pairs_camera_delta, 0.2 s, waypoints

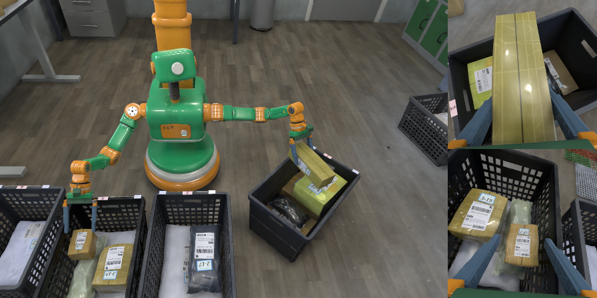R -532 296 1053, -3 100 4, -97 -2 -22, 80. L 356 44 1264, 23 94 25, -88 31 -35, 76. Camera 1268, 4 -71 -71

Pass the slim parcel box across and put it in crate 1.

R: position x=+0 y=+0 z=+0 rotation rx=+0.0 ry=+0.0 rz=+0.1 | L: position x=+39 y=-3 z=+13 rotation rx=+0.0 ry=-6.4 rz=-7.8 grip=-3
